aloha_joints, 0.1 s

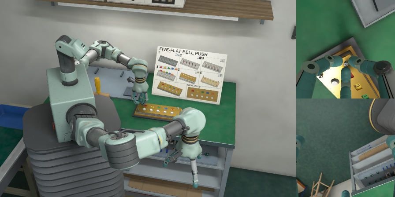R joints -17 118 19 109 -95 98 86, 383 -438 276, 0 0 -100, 0 100 0, 142, tips 0 -82 147, 71 41 147, -71 41 147. L joints 69 60 -81 118 -137 105 85, 414 297 47, 0 0 -100, 50 87 0, 13, tips 0 15 146, 13 -7 146, -13 -7 147. Torso joints 353. Base. Camera -16 -1226 1254, 24 76 -60, 95 -30 0
[1.200, 1.040, -1.407, 2.061, -2.392, 1.834, 1.485, 0.09, 0.000, 0.015, 0.146, 0.013, -0.007, 0.146, -0.013, -0.007, 0.147, -0.291, 2.056, 0.333, 1.907, -1.651, 1.712, 1.505, 1.00, 0.000, -0.082, 0.147, 0.071, 0.041, 0.147, -0.071, 0.041, 0.147, 0.353, 0.000, 0.000, 0.000]

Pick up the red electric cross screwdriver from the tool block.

[1.209, 1.041, -1.406, 2.065, -2.388, 1.843, 1.484, 0.10, 0.000, 0.016, 0.147, 0.013, -0.008, 0.146, -0.013, -0.007, 0.147, -0.291, 2.056, 0.333, 1.907, -1.651, 1.712, 1.505, 1.00, 0.000, -0.082, 0.147, 0.071, 0.041, 0.147, -0.071, 0.041, 0.147, 0.353, 0.000, 0.000, -0.001]
